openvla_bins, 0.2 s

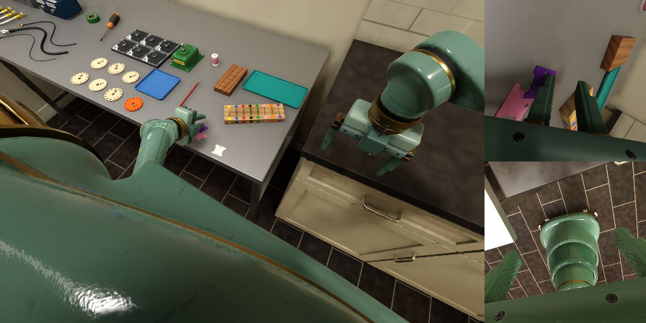R 237 -12 446, 0 48 88, 85 47 -25, 110. L -146 -142 733, 38 -34 86, 28 -85 -45, 24. Camera 606, 0 -47 -88

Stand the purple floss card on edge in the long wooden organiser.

128 128 128 128 128 128 255 126 129 130 128 128 128 56
